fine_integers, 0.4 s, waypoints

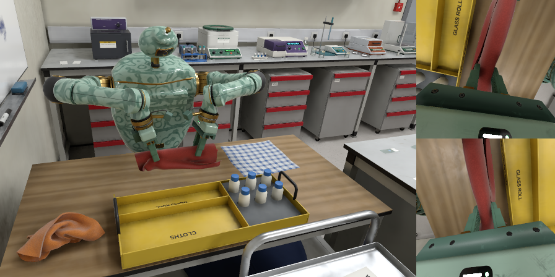R 572 -86 934, -1 26 -97, 100 2 0, 25. L 574 64 934, 0 -27 -96, -100 -4 1, 25. Base. Camera 1491 -239 1462, -84 31 -44, 33 94 5
57229,-8619,93434,-20546,-21004,-2695,2463,57433,6400,93426,21230,-20281,2769,2532,0,0,0

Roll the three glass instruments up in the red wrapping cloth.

57243,-8557,93331,-20472,-21031,-2651,2128,57510,6327,93402,21224,-20248,2849,2148,1309,-1048,-1
